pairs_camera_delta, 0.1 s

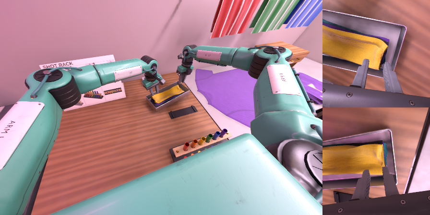R 149 -191 794, -12 69 71, 81 -35 47, 24. L -44 -100 715, 10 57 81, -81 52 -27, 28. Base. Camera 1415, 0 -64 -77

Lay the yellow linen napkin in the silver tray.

R: position x=+0 y=-1 z=-2 rotation rx=-0.1 ry=+0.2 rz=-0.2 | L: position x=+0 y=-1 z=-3 | base forward=+0 left=+0 turn_left=+0.0
